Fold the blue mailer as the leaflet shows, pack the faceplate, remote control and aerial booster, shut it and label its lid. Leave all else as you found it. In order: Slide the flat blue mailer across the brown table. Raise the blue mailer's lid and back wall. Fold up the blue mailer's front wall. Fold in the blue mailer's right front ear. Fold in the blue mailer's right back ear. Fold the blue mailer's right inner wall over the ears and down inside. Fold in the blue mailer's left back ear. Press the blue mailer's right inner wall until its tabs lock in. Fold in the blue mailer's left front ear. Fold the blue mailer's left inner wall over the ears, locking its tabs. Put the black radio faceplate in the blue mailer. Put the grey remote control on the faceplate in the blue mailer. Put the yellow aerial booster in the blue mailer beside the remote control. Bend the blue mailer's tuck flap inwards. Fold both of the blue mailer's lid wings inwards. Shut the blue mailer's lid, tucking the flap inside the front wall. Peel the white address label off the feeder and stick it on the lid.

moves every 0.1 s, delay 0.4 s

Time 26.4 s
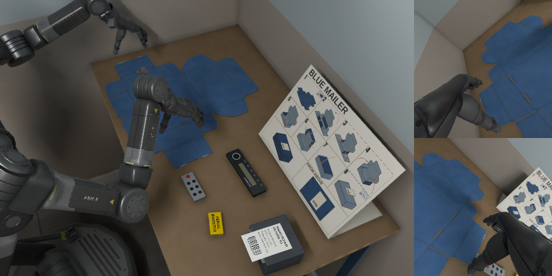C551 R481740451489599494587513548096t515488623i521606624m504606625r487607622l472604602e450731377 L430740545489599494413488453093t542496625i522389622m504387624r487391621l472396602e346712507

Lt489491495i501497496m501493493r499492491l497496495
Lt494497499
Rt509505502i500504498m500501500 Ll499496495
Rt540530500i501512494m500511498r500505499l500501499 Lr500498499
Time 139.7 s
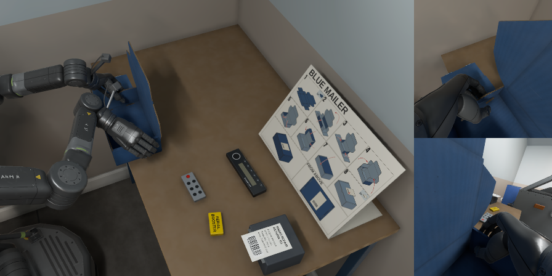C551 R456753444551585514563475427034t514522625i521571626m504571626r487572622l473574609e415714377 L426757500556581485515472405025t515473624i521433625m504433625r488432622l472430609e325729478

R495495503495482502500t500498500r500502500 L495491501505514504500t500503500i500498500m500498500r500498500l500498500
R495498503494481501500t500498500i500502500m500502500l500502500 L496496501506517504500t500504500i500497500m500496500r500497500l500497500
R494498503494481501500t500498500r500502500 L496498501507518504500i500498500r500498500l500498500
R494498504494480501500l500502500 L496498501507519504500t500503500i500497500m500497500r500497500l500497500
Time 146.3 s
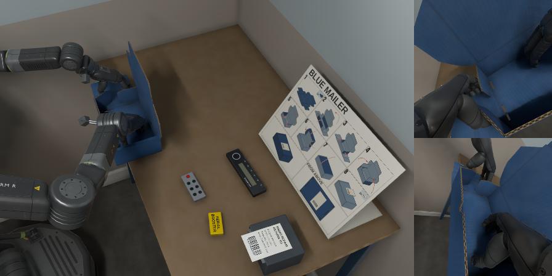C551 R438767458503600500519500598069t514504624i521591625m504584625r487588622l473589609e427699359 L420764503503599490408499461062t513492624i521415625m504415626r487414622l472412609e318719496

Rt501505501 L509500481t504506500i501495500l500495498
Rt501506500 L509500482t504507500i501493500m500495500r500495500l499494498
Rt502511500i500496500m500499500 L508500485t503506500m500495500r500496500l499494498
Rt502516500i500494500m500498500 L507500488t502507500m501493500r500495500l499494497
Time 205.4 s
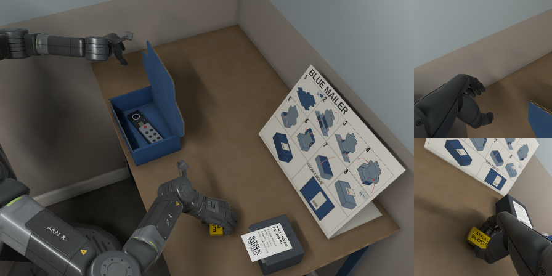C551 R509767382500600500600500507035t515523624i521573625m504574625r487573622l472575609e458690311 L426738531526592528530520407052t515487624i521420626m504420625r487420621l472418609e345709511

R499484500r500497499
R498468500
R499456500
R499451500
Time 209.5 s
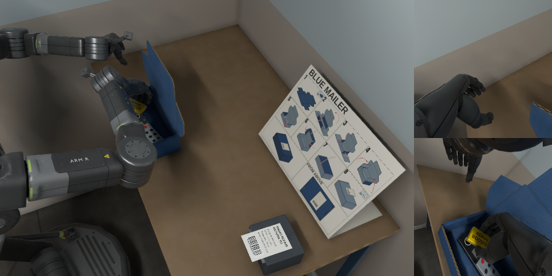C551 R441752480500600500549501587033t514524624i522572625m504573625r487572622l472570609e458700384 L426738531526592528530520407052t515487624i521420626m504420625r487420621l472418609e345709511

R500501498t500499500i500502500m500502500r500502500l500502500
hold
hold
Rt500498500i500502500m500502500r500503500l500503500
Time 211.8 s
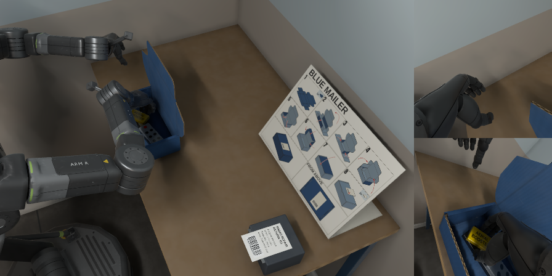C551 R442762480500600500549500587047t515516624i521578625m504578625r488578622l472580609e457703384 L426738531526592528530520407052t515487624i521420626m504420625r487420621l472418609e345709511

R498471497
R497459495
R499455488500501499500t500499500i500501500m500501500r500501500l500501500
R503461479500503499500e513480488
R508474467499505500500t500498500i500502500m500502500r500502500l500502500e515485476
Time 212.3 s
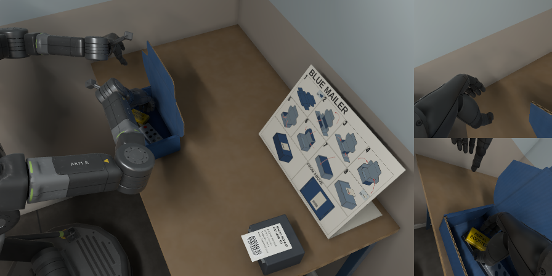C551 R442756480500600500549500587047t515516624i521578625m504578625r488578622l472580609e458701383 L426738531526592528530520407052t515487624i521420626m504420625r487420621l472418609e345709511

R513483457499506501500e515491465
R516490450500507501500t500497500i500503500m500503500r500503500l500503500e513496457
R517493448500507500500e511496453
R516493448500507500500t500497500i500503500m500503500r500503500l500503500e509495451
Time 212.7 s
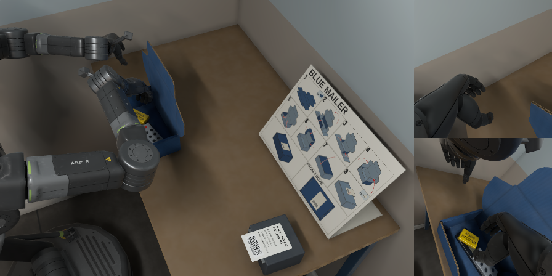C551 R443741473501600500552499586049t515515624i521579625m504579625r488579622l472581609e463694378 L426738531526592528530520407052t515487624i521420626m504420625r487420621l472418609e345709511

R516493448499507500500
R516494448499507500500t500497500i500503500m500503500r500503500l501502500
R516493448499507500500
R514494454500506500500t500497500i500502500m500502500r500502500
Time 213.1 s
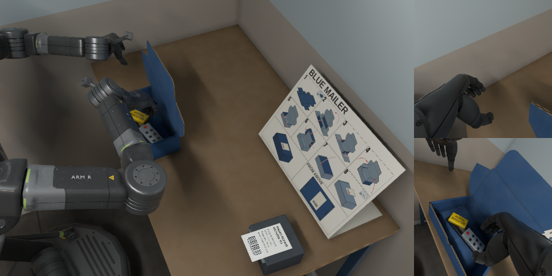C551 R449738455500600500559499581054t515512624i521581625m504582625r488582622l472584609e467693365 L426738531526592528530520407052t515487624i521420626m504420625r487420621l472418609e345709511

R511495465500505500500l500501500
R506497478
hold
R500499498
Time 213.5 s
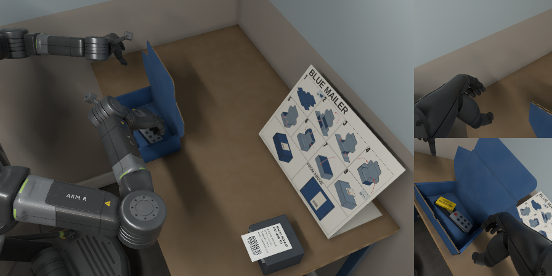C551 R456735432500600500567500574061t515509624i521585625m504585625r488585622l473587609e468690339 L426738531526592528530520407052t515487624i521420626m504420625r487420621l472418609e345709511

hold
R499499500500501500500
Re501496502
hold
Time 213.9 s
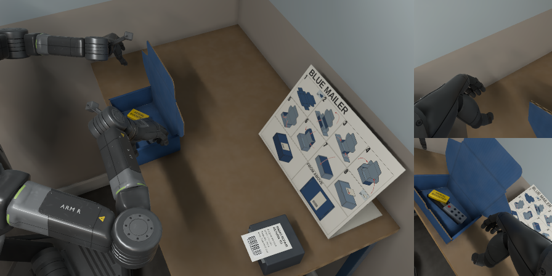C551 R458735427500600500569500572062t515508624i521585625m504585625r488586622l473588609e467689333 L426738531526592528530520407052t515487624i521420626m504420625r487420621l472418609e345709511

hold
R500499500
R501499502500499500500 L499499501 B499500498
R502499504 L498499503500499500500 B497501496
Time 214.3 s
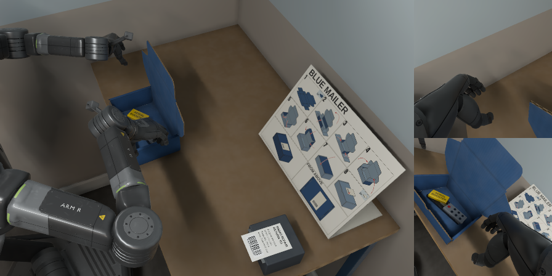C551 R458735427500600500570500572062t515508624i521585625m504585625r488586622l473588609e467688334 L426738531526592528530520407052t515487624i521420626m504420625r487420621l472418609e345709511

R503499507500498500500 L497499506500498500500 B494502492
R503498510500498500500 L495498508500497500500 B492503489
R505498513500497500500 L495498510500497500500 B490503486
R506499516500497500500 L495499511500497500500 B488504484
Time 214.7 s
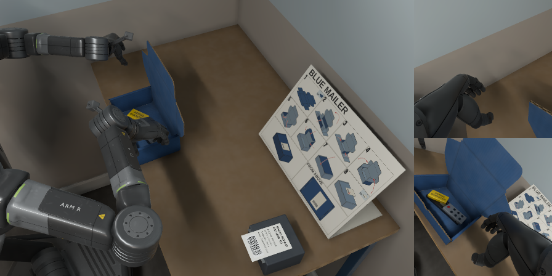C551 R459735427500600500569500572062t515508624i521585625m504585625r488586622l473588609e467688334 L426738531526592528529520406052t515487624i521420626m504420625r487420621l472418609e345709511

R509499518500496499500 L495499513500497500500 B486504481
R509499519500496499500 L494499514500496500500 B486505479
R509499519500496500500 L493499515500495500500 B485505478
R510499521501496500500 L494499516500495500500 B484505478
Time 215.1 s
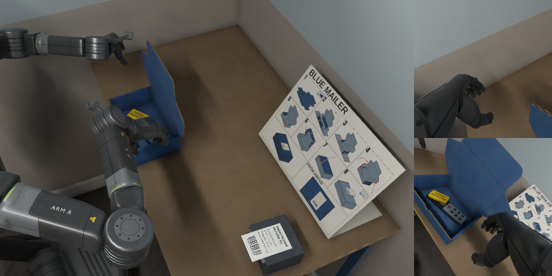C551 R458735427500600500569500572062t515508624i521585625m504585625r488586622l473588609e463688332 L426738531526592528530520407052t515487624i521420626m504420625r487420621l472418609e345709511

R510499521501495500500 L494499516500496500500 B484505479
R509498519500495500500 L494498515501496499500 B485505479
R509499518500496500500 L495499514501496499500 B486505480
R509499518500497499500 L495499513500496500500 B487504481
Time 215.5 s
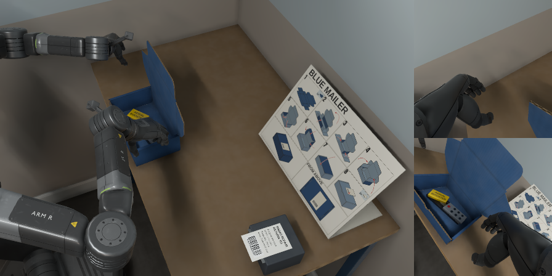C551 R458735427500600499570501572062t515508624i521585625m504585625r488586622l473588609e455688331 L426738531526593527530519407052t515487624i521420626m504420625r487420621l472418609e344708510

R508499516501497499500 L496499511500497500500 B488504483
R507499513501497500500 L496499509500497500500 B489503485
R505499509 L496499507 B491503488
R503498507500498500500 L497498505500498500500 B494502491
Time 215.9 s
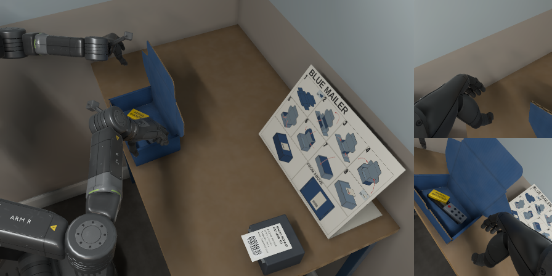C551 R458735427499600500569501572062t515508624i521585625m504585625r488586622l473588609e446688330 L426738531527592528530520407052t515487624i521420626m504420625r487420621l472418609e344708509

R502498504 L499498503e501496502 B497501495
R501499502 L500499501
Re501497500
hold
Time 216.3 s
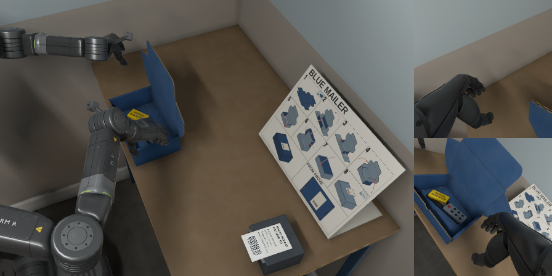C551 R458735426500600500570500571062t515508624i521585625m504585625r488586622l473588609e439688329 L426738531527592528529520406052t515487624i521420626m504420625r487420621l472418609e344707509

hold
hold
hold
hold
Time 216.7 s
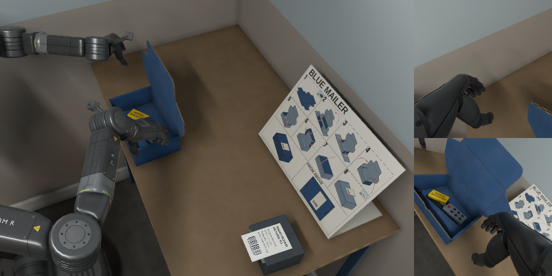C551 R459735427500600500569500572062t515508624i521585625m504585625r488586622l473588609e438688329 L426738531526592527529519406052t515487624i521420626m504420625r487420621l472418609e344707509

hold
Le501507496
Le501518489
Le501526483
Le502527479
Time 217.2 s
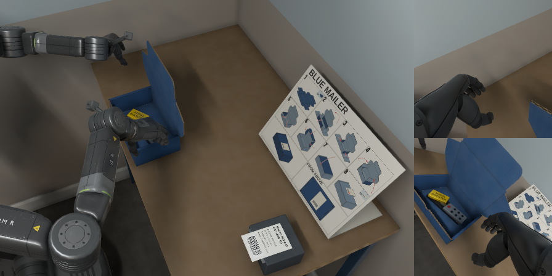C551 R458735427500600500570500572062t515508624i521585625m504585625r488586622l473588609e438687329 L426738531527592528529519406052t515487624i521420626m504420625r487420621l472418609e344707509

Le503526477
Le504525476
Le506525474
Le507524472
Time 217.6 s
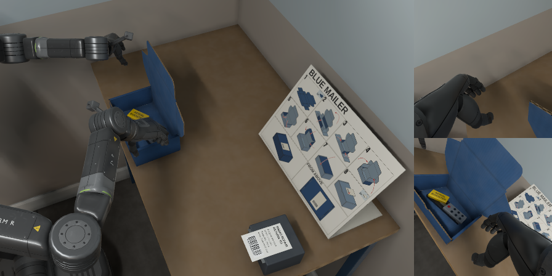C551 R458735427500600500570500572062t515508624i521585625m504585625r488586622l473588609e438688329 L426738531527592527529519406052t515487624i521420626m504420625r487420621l472418609e344713505

Le508522469
Le509520468
L499499499e508513476
Le504506488
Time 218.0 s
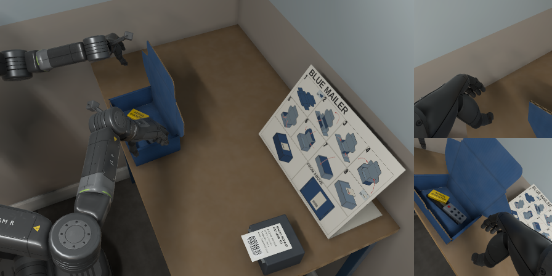C551 R458735427500600500570500572062t515508624i521585625m504585625r488586622l473588609e438688329 L426738531527593527529519406052t515487624i521420626m504420625r487420621l472418609e346725493

hold
hold
R500500501503502502500 L499499498499503499500
R501500502506505504500 L499499495498508499500m500499500r500499500l500499500
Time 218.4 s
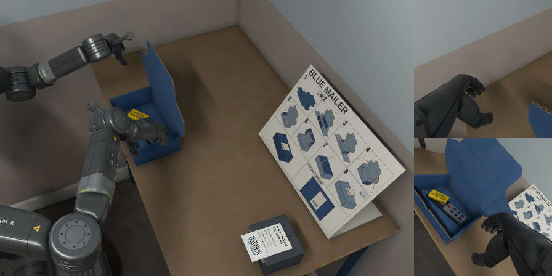C551 R458735426500600500570500572062t515508624i521585625m504585625r488586622l473588609e438687329 L426738531526592527529519406052t515487624i521420626m504420625r487420621l472418609e349731484

R502502503509508507500 L498499492497514499500
R502503505512511508500 L499500489496518498500t500501500i500499500m500499500l500499500
R502504506513512509500 L499500488495519498500m500499500
R501504506513512510500t500501500 L499500488495519497500t500501500r500499500l500499500
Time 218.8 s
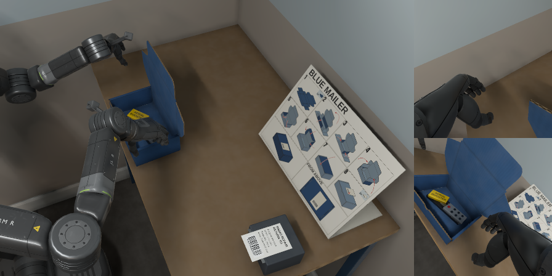C551 R458735427498600502571500571062t515508624i521585625m504585625r488586622l473588609e438688329 L426738530528592526527518405052t515487624i521420626m504420625r487420621l472417609e347732484

R502504506513512510500 L500500487495520498500
R502505506514512510500 L500501487495520498500t500501500i500499500m500499500r500499500
R501505506514512509500 L500500486496520498500e482500509
R501507505513511509500 L500500486496520497500t500501500i500499500m500499500r500499500l500499500
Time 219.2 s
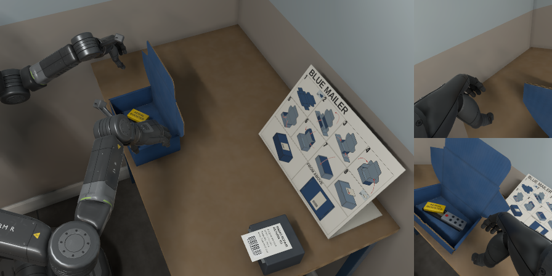C551 R459737430488597519581498559062t515508624i521585625m504585625r488586622l473588609e436694327 L427738526535593513503513401054t515487624i521419626m504419625r487419621l472416609e340734486

R500510507511509507500 L500500486495519497500t500501500
R499515509508507505500 L500500485495519497500t500501500i500499500m500499500r500499500
R498518511504504503500 L500500485495520498500t500501500
R498519510e498508510 L501500485495520498500t500501500i500499500m500499500r500499500l500499500
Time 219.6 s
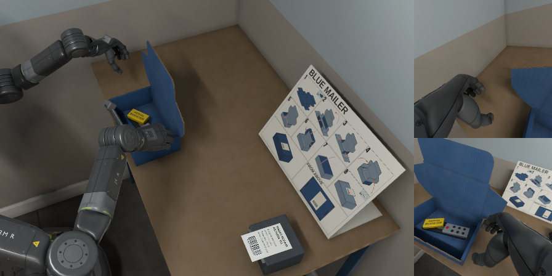C551 R460739434480589540589501545062t515509624i521585625m504585625r488586622l473588609e433701325 L427739520539592497476507403055t515488624i521418626m504418625r487418621l472415609e332735489

R498512506 L501500485495520498500
R499504502 L501500483495519498500t500501500i500499500m500499500r500499500
L500500482495519498500
L500499482495519497500t500501500i500499500m500499500r500499500l501499500
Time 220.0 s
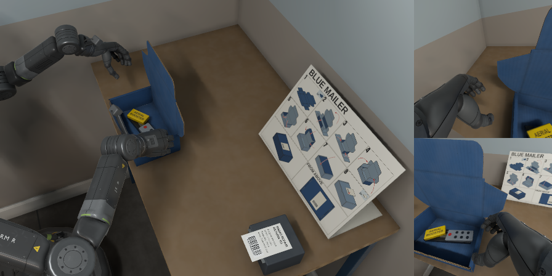C551 R459745438477584549593503537062t515509624i521585625m504585625r488586622l473588609e431706327 L428739513538590480450502413057t515489624i521417626m504417625r487417621l472414609e327734491

L500500482495519497500t500501500
L501502482496518498500
L504509483497514499500
L506517485498508499500
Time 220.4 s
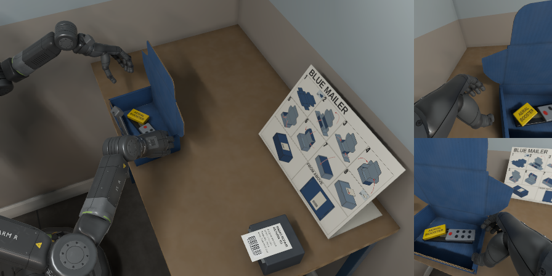C551 R459747439477584549593503537062t515509624i521585625m504585625r488586622l473588609e431706328 L428740507534588466431498428058t515490624i521416626m504416625r487416621l472413609e325733493

R499503499 L506521489
R499507499 L504522492500501500500
R499511499 L502517495
R499513499 L500513498
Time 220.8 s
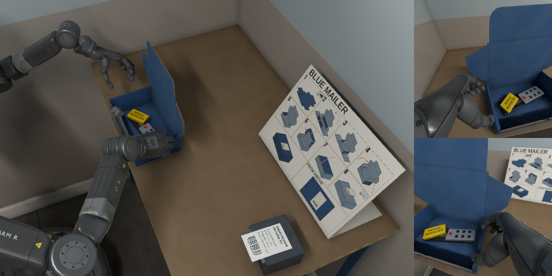C551 R459747439477584549593503537062t515509624i521585625m504585625r488586622l473588609e431706328 L429741500526584453415497447060t515491624i521416626m504416625r487415621l473412609e325732494

R498513500m500499500 L500513497
Ri500499500
Rt496500501 Lt496500501
R499510501t495500501
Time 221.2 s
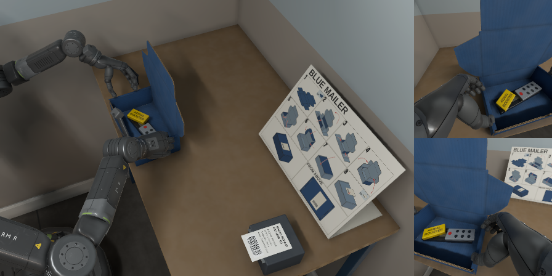C551 R459748439477584550593503537062t517509624i521585625m504585625r488586622l473588609e431707328 L431748497526584452414497449060t516491624i521416626m504416625r487415621l473412609e325734492

R500500498 Lt495500501
R501487496499500497500t496501500i499497500m500499500r500498500l500498500 Lt495500500
R501473499498500492500t497505500 Lt494500500i499499500
R500463504496500487500t501512499i500495500m500497500r500497500l500497500 Lt493499500
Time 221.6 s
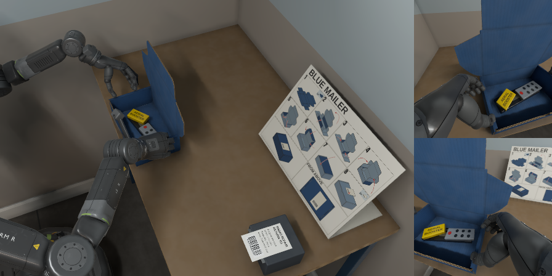C551 R459749438477583550593503538061t518509624i522586625m504585625r488586622l473588609e431707328 L430748497525584451414497450060t518491624i521416626m504416625r487415621l473412609e325734492

R497462508495500483500t502516498i500492500m500495500e509485512 Lt493498500
R496463511494500481500t500499500i500497500m500496500r500497500l500497500 Lt493498500
R496464512494500481500r500497500 Lt492498500
R495465513493500481500t499494501i501500500m500498500r500496500l500496500 Li500498499
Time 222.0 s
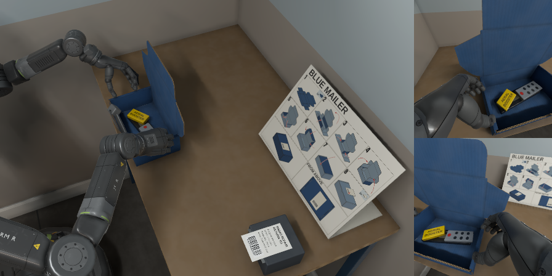C551 R460742438482586548593498538056t514513625i521583625m504584625r488584622l473586609e432705327 L431748498525583451414496450061t518492625i521417626m504416625r487415621l473412609e325734492

R494466513493500481500t500499500i500499500m500498500
R493466515494500482500t500502500i500497500m500498500r500498500l500497500 Lt491498500
R491467516495500484500i500499500m499500500r500497500l500497500e506482527 Li500500501
R490467518495500485500t501507499i500497500m500499500r500494500l500495500e505481530 Lt491497499i500501501
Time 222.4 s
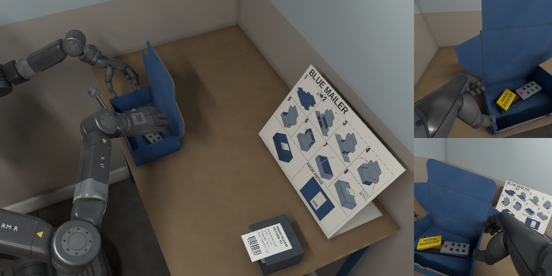C551 R459727442505591541589478539048t515516624i521579625m504580625r488581622l473582609e435700333 L431748497525583451414496450061t517492625i521416626m504416625r487415621l473412609e325734492

R488469519495501486500t500504500i500496500m500495500r500495500e503481533 Lt491497499
R488470520495501487500t500504500i500495500r500495500l500496500e501482533 Lt494498499
R490471520495500489500t500503500i500496500m500495500e500480531 Lt497493500i500504500m500501500
R495472521495500491500t500499500i500499500m500501500r500498500l500498500 Lt498489500i500507500m500502500
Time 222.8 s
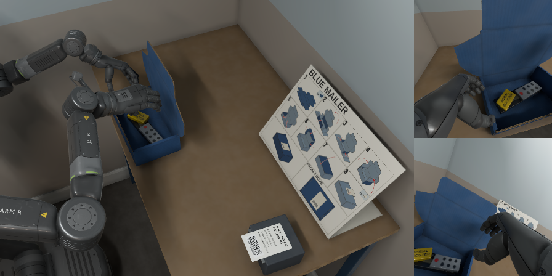C551 R456712449530590533581458541044t515518624i521576625m504578625r488576622l473577609e438692346 L431748497525583451414496450062t517492625i521414625m504416625r487415621l473412609e326734492

R505476521494499497500t500505499i500497499m500499500 Lt498491500i500505500
R516479522493498503500t500501500i500499500m500498500 Lt498493500m500501500
R528482522492497509500t500504500i500498500m500498500 Lt497495500i500502500m500499500
R533485521491497513500t500498500i500501500r500501500l500501500 Lt497496500i500501500
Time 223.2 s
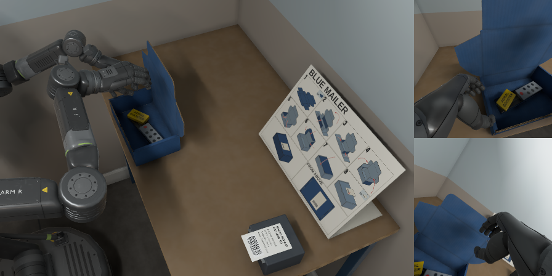C551 R452701456544586527574449544034t515522624i521571625m504572625r488571622l473573609e438686356 L431748497525583451414496449062t517492624i521415625m504416625r487415621l473412609e325734492

R531488517493497513500t500498500i500501500 Lt497497500
R524491513495497510500
R514496506498498506500
Lt496497501i500499500
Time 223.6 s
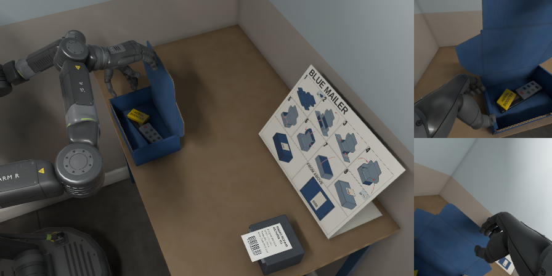C551 R458693465538591518575458551031t515525624i521569625m504571625r488571622l472573609e437678366 L430749498525584451414497450060t519491624i521416625m504417625r487415621l473412609e325734492

hold
Lm500499500
hold
Lt496498500
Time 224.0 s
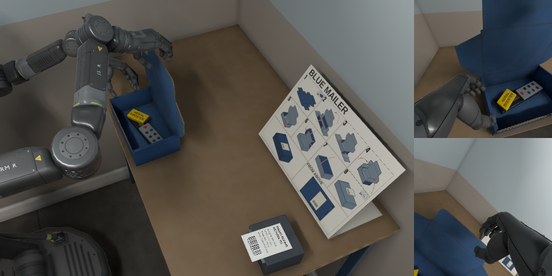C551 R466691470526596513578471556033t515523624i521571625m504571625r488572622l472574609e435673373 L430749498525584451414497450061t519492624i521417625m504416625r487415621l473412609e325734492

hold
R502500499
R503500499
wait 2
R501500499
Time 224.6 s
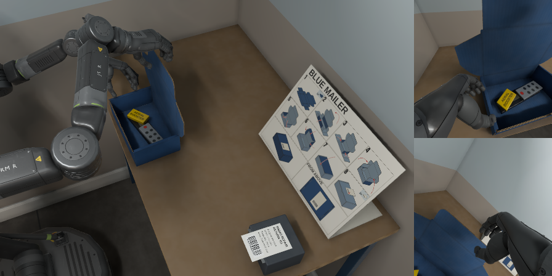C551 R466691470526596513578471556033t515523624i521571625m504571625r488572622l472574609e435673372 L430749498525584451414496450061t519492624i521417625m504416625r487415621l473412609e325734492

hold
R501502499t500501500r500499500l500499500
R503507500t501507499i500496500m500498500e500499501
R505513501t500503500m500496500r500496500l500496500
R507519502t500504500i500498500m500499500
R508524502t499498501i500499500m500499500r500498500l500499500
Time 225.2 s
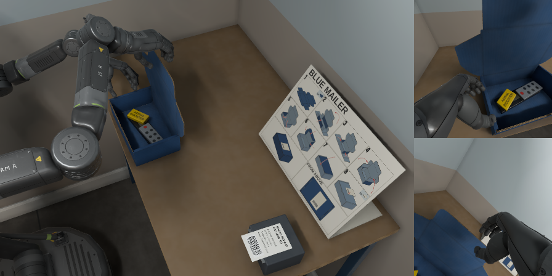C551 R466691470526596513578471556033t515523624i521571625m504571625r488572622l472574609e435673372 L430749498525584451414496450061t519492624i521417625m504416625r487415621l473412609e325734492

R507523502t500502500i500497500m500496500r500496500l500496500
R506517501i500499500m500499500
R503508500t501510498i500495499m500498500
R502502500500500499500t500502500i500499500m500498500
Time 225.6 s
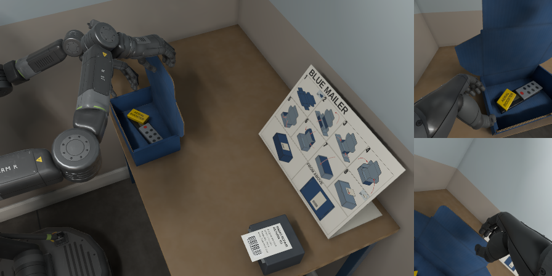C551 R468697471526596513578471556026t515527624i521567625m504569625r488568622l472570609e435674372 L430749498525584451414496450061t519492624i521417625m504416625r487415621l473412609e325734492

Rt500504499i500497499
Rt499497501i500501500m500499500r500498500l500498500
Rr500497500l500497500
Rt500504499i500498500m500499499
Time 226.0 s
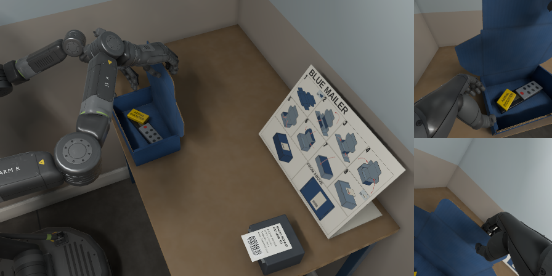C551 R470703472526595513578471556017t516533623i521563625m504566625r488565622l472567609e434678373 L431749498525584451414496450061t519492624i521417625m504416625r487415621l473412609e325734492

Rt500500501i500501501m500499500
Rt500501500m500500501
Rt500507498i500498499m500498500
Rt500501500i500497500m500497500
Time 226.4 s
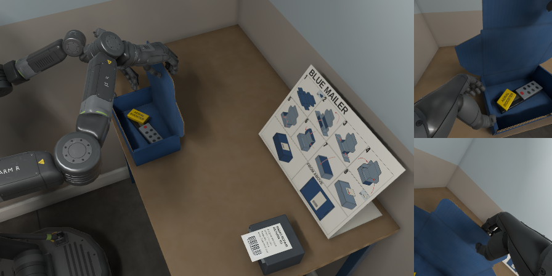C551 R470703472527595513578470556018t515531624i521563625m504565625r488562622l472564609e434678373 L431749498525584451414496450061t519492624i521417625m504416625r487415621l473412609e325734492

Rt500505499i500496499m500498499
Rt500496502i500501501m500499501
Rt500501500i500499500m500499500
Rt501506498i500496499m500497499r500498500l500498500
Rt500501500i500497500m500497500
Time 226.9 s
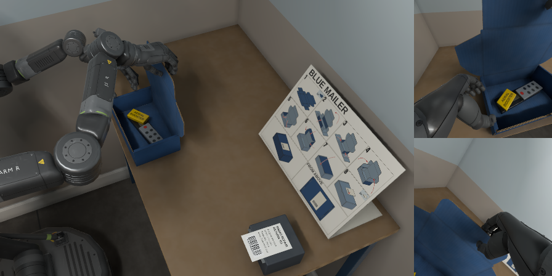C551 R470703472527595513578470556011t515535623i521562625m504562625r488562622l472564609e434678373 L431749498525584451414496450061t519492624i521417625m504416625r487415621l473412609e325734492

Rt500504499i500498500m500499500
Rt501510497i500496499m500497499
Rt502517494i499492497m500495498
Rt501511496i500494498m500497499r500495500l500495500
Rt501510496i499492497m500498499
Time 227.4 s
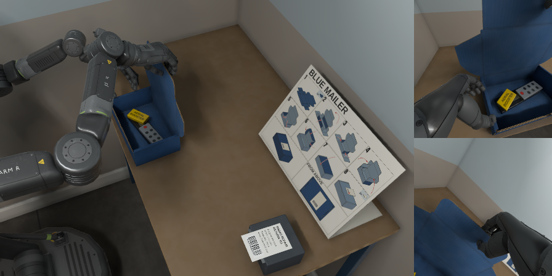C551 R470703472527595513578470556006t516538623i521558625m504559625r488560622l472562609e434678373 L431749498525584451414496450061t519492624i521417625m504416625r487415621l473412609e325734492

Rt501511495i500491496m500498499
R500500498501500499500t501512495i499490496m500497499r500498500l501498500
R499500498502500496500
R497501497504500491500
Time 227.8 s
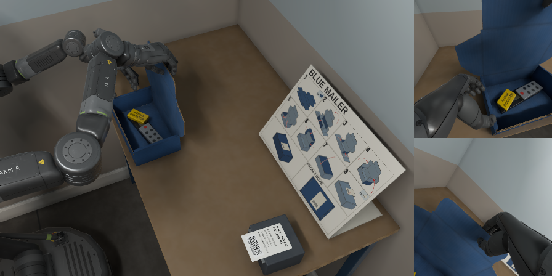C551 R470703472527595513578470556000t516543622i521558625m504556624r488557622l472559609e434678373 L431749498525584451414496450061t519492624i521417625m504416625r487415621l473412609e325734492

R496503496507501486500m500497499l500499500
R495505495508501483500
R494506495509500482500t501512495r500496498e502514488
R494507495509500481500
